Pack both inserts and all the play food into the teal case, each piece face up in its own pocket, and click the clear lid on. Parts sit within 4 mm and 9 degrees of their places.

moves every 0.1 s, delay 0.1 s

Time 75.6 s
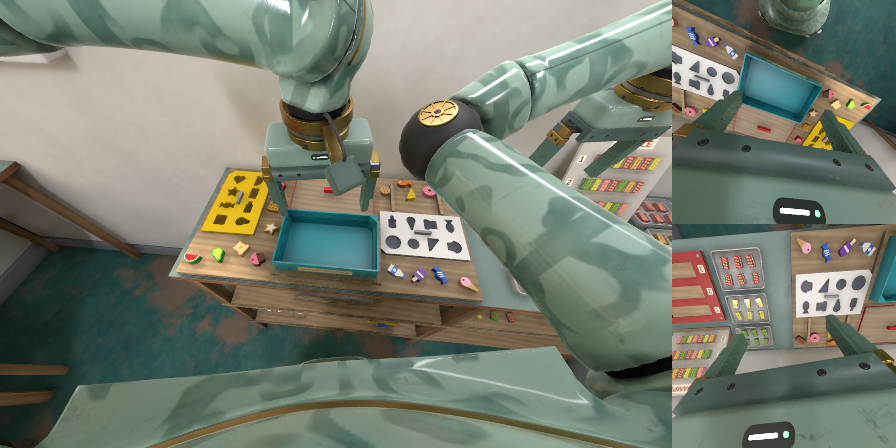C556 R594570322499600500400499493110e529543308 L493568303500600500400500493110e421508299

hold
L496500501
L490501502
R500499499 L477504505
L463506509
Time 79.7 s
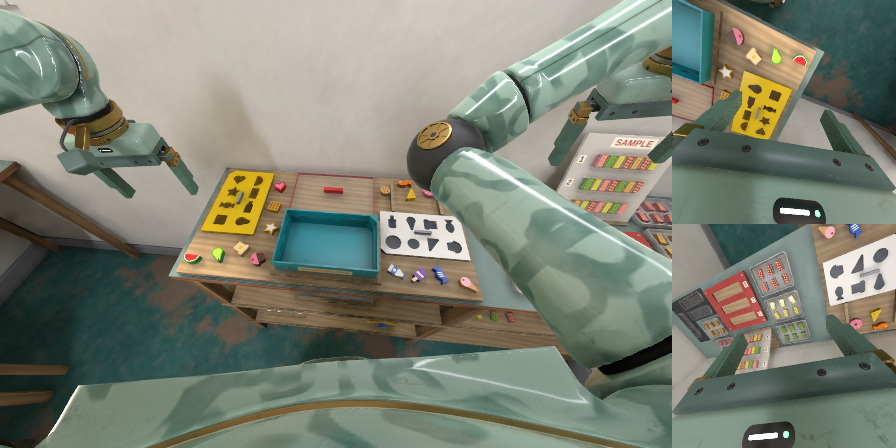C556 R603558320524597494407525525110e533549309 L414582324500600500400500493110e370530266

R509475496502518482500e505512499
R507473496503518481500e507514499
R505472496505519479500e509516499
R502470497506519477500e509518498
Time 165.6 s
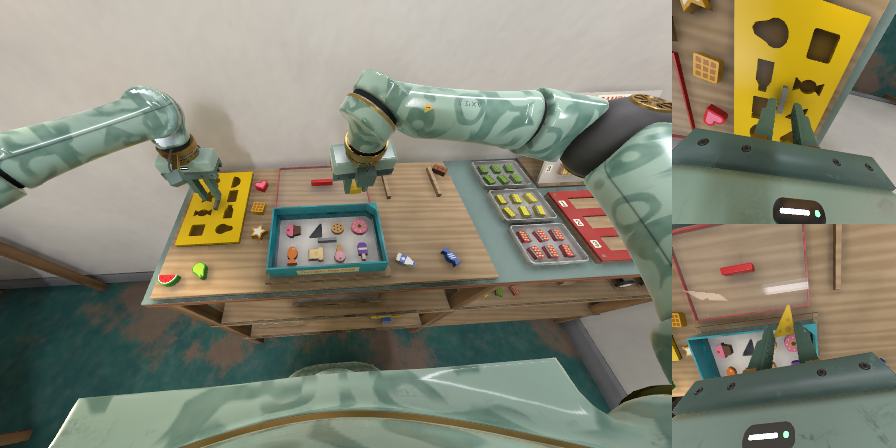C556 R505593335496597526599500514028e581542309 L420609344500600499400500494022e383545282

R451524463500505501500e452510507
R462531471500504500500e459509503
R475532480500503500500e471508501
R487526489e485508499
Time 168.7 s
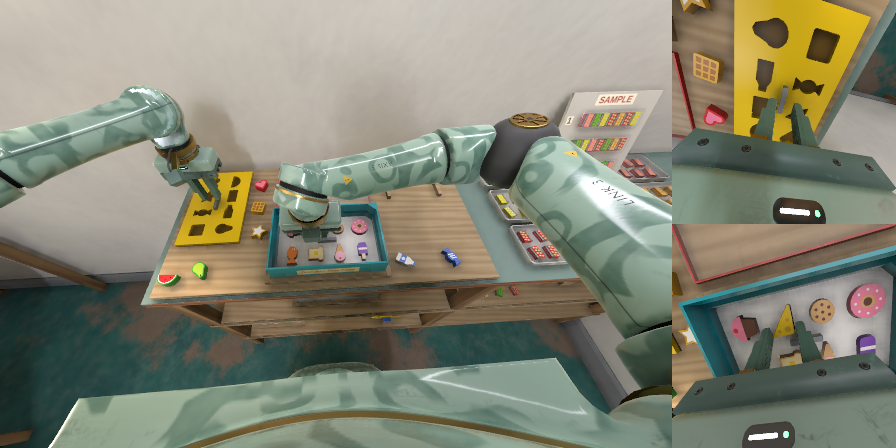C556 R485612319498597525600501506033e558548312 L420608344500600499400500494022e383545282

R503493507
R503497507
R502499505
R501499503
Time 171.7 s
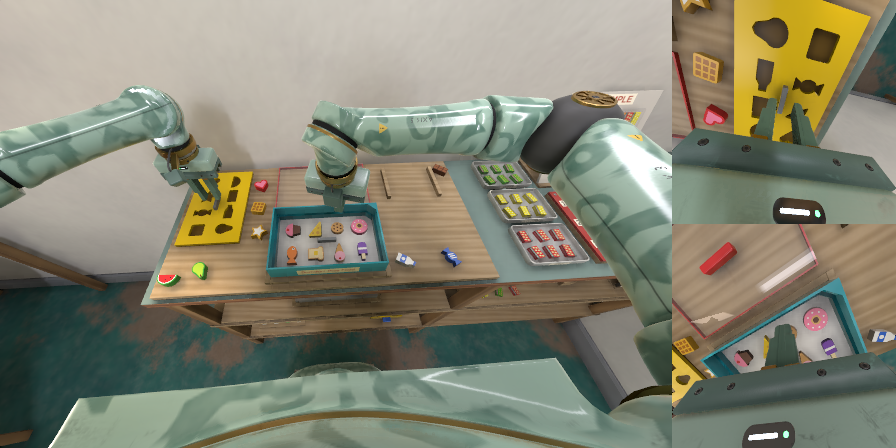C556 R502600331504598517595501469000e571542312 L420608344500600499400500494022e383545282

R552499529493538504500
R552500529494538505500
R551500530495537506500
R550500531496537506500
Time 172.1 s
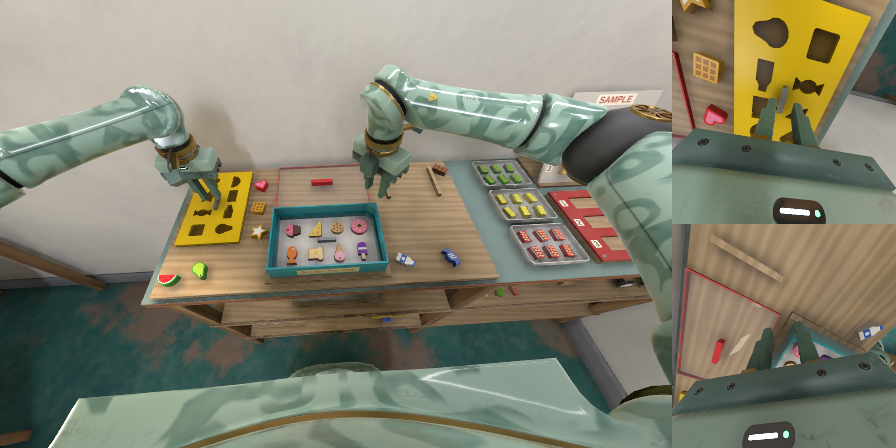C556 R523600344504600504565500424030e585545308 L420608344500600499400500494022e383545282

R550500531497537506500
R550500531499538507500
R550500532500538507500
R550501533501537507500
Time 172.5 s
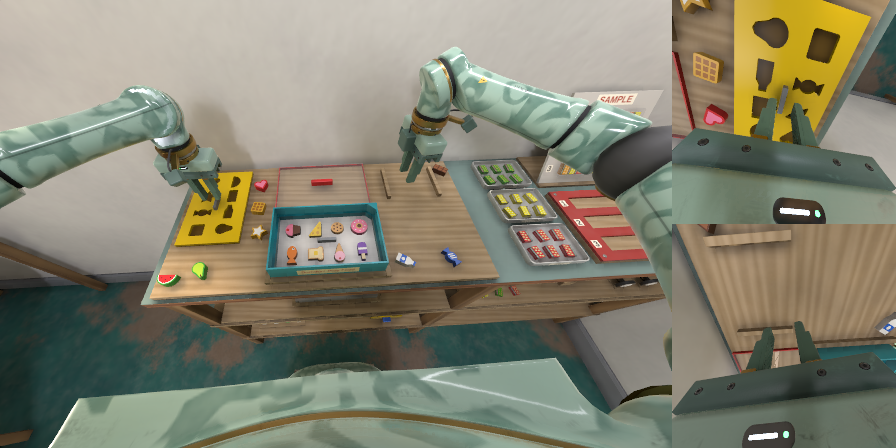C556 R545600357494600499516500401030e595547303 L420608344500600499400500494022e383545281

R550504533502537507500
R547511531503535507500
R542518528503531506500
R531519520503522504500
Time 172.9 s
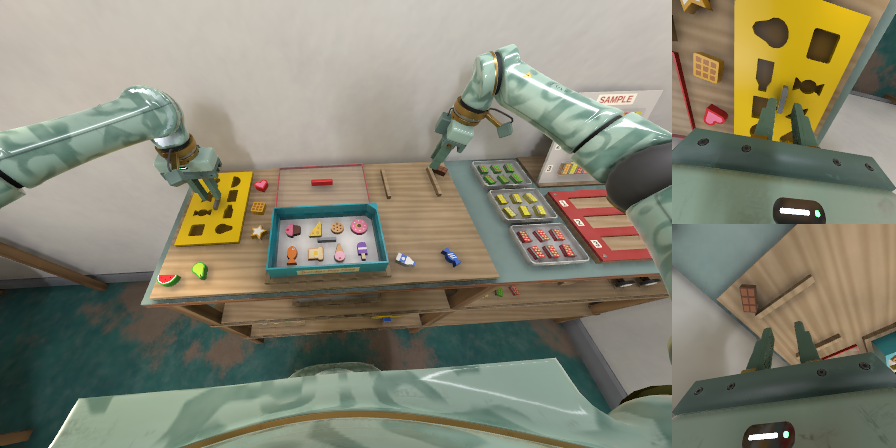C556 R565602371484598506463500407030e599551300 L420608344500600499400500494022e383545282

R519514513503514502500
R508506507502507500500
hold
hold
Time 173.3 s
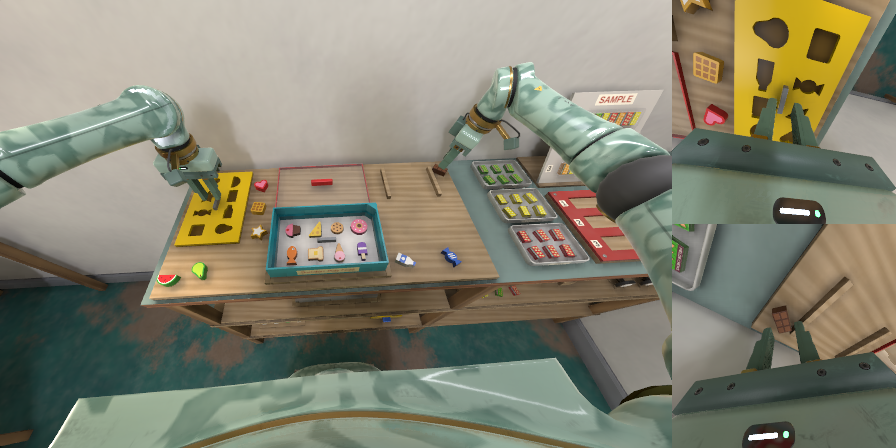C556 R575608377481597513442499419030e599554299 L420608344500600499400500494022e383545282

hold
R500500499 L501504500
L502509500
L502512500
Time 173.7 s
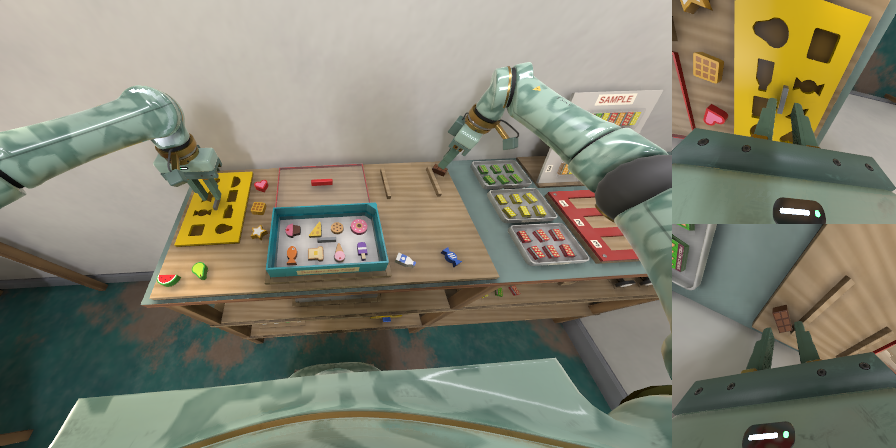C556 R575608377482597513442500419030e599554299 L420609344500600499400500494022e383545282

L501512500
L499510500
L499507499
L500503500
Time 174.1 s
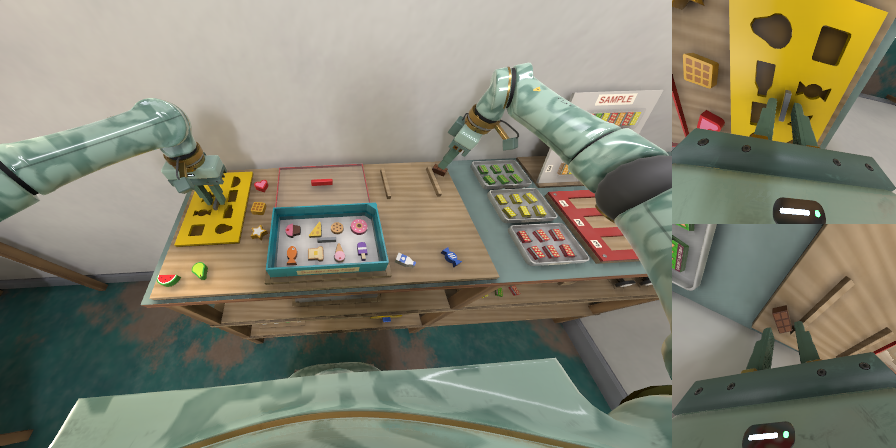C556 R575608377482598513442500419030e599554299 L420614344500600499400500494022e384548282

hold
hold
L500499499501501500478
hold
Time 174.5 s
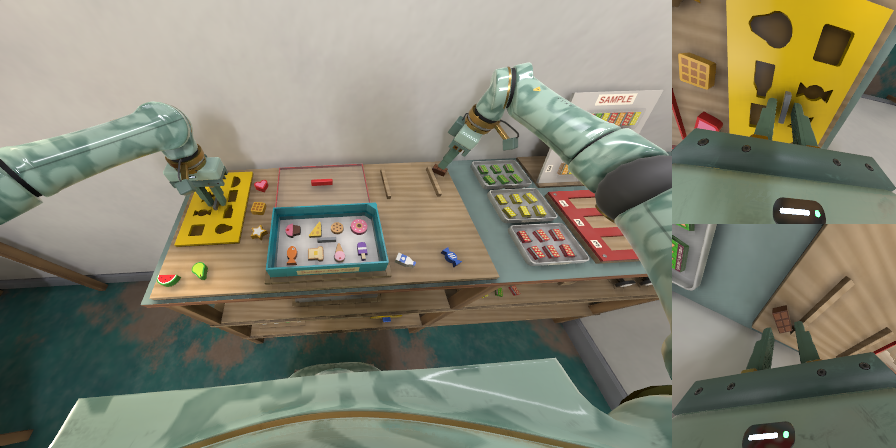C556 R575608377482598513442500418030e599554299 L420615344500600499400500493022e384548282

L500499499500500500500
hold
hold
hold
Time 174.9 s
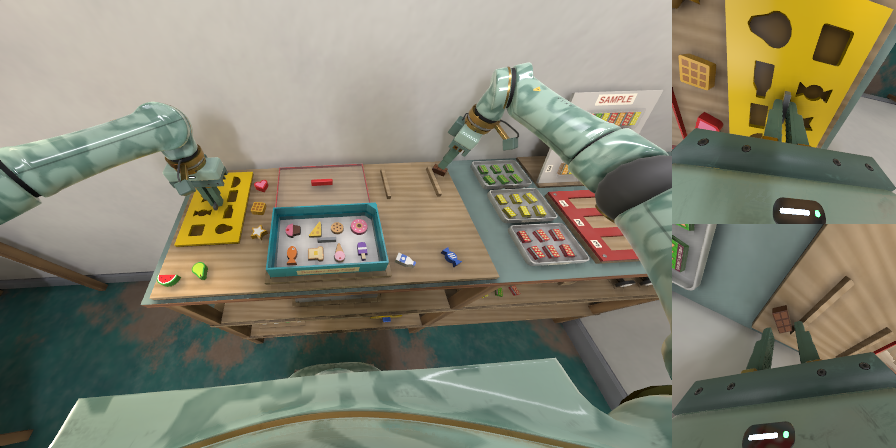C556 R575608377482598513442500418030e599554299 L420615344500600500400500494007e384548282

R501504500 L502490499500501500500
R502508500 L507480497500504500500
R501511499 L520466492500512500500
R500511499 L536458485500522500500
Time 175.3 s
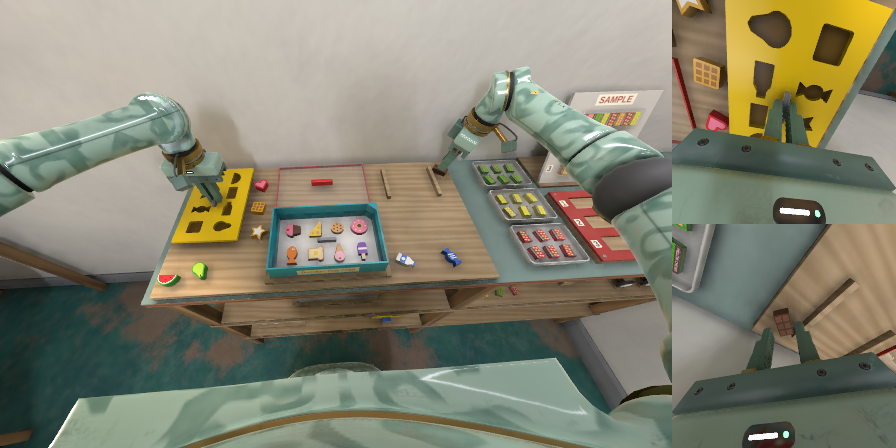C556 R575611377482598513442500418030e599555299 L422610343500600500400500498007e384547282

R500509499 L552465479499532500500
R500506499 L563480474499538500500
R500503500 L568492472499541500500
R500501500500500500487 L569497472499542500500
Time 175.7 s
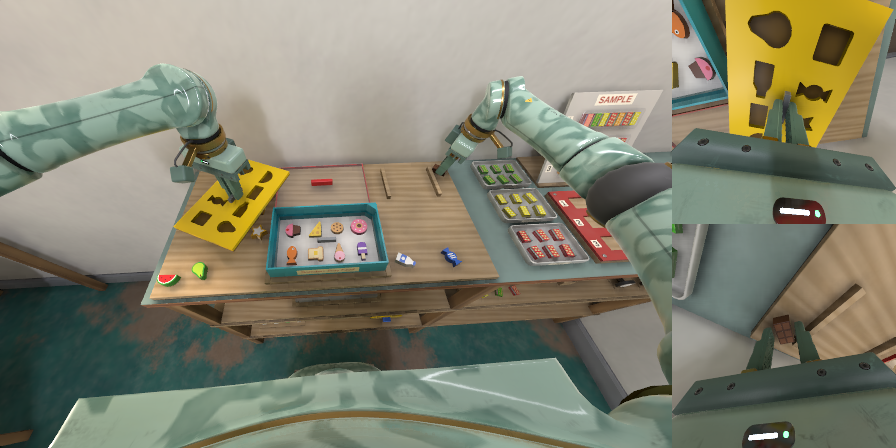C556 R575614377482598513442500419030e598557299 L444598335499600500410499544007e388541286

L568499472499542500500
L569500472500542499500
L567500473500542499500
R500499499500500500495 L563499474500539499500
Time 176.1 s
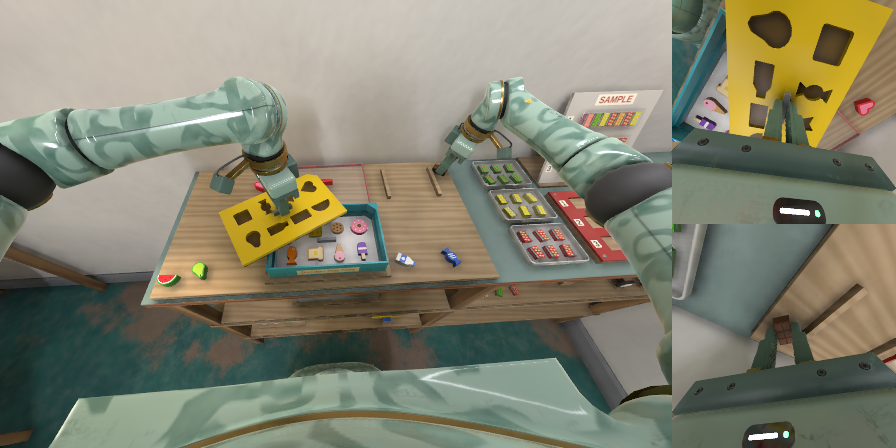C556 R575614377482598513442500418021e598557299 L473597323499600500452500588007e403543296

L551499479500531499500e542509512
L537500485500523500500e532509507
L520504492500512500500
L508507496500505500500
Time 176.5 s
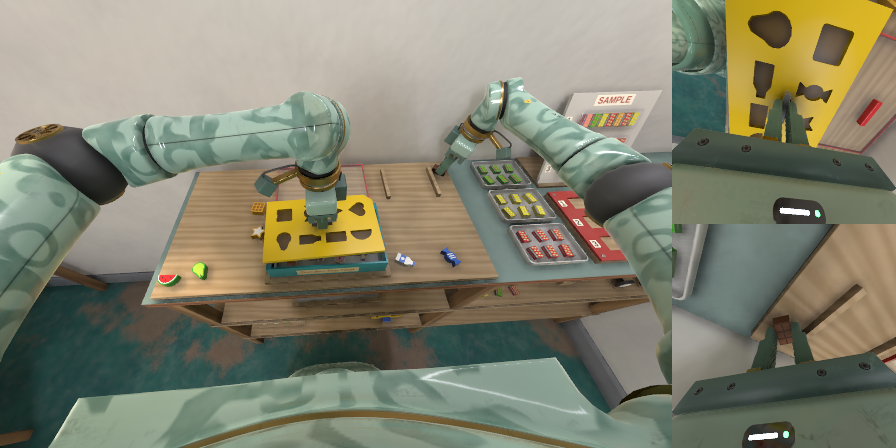C556 R575615377482598513442500418021e597557299 L492598316499600500492500600007e420546302

hold
hold
hold
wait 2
L500501499500500499500
